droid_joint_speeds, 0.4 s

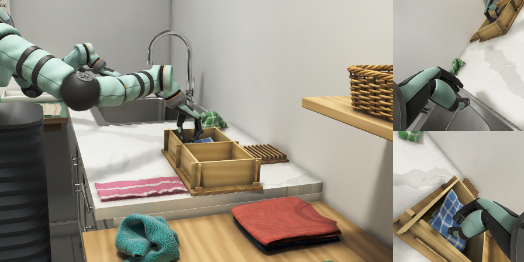R joints 49 46 -44 84 64 -86 70, 576 -266 70, -9 -5 -99, 99 -11 -8, 17, tips 13 24 105, 18 54 106, 3 54 105. L joints 16 33 -14 128 58 -94 44, 439 180 123, 19 -8 -98, -90 38 -21, 25, tips 13 -20 104, 18 -58 105, 3 -58 105. Torso joints 360. Base. Camera 167 -1450 443, 33 90 -27, 94 -34 3

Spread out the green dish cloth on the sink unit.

[0.02, 0.07, 0.07, 0.11, 0.05, -0.03, 0.04, 0.79, 0.000, 0.000, 0.000, 0.000, 0.000, 0.000, 0.000, 0.000, 0.000, 0.00, 0.00, 0.00, 0.00, 0.00, 0.00, 0.00, 0.69, 0.000, 0.000, 0.000, 0.000, 0.000, 0.000, 0.000, 0.000, 0.000, 0.000, 0.000, 0.000, 0.000]
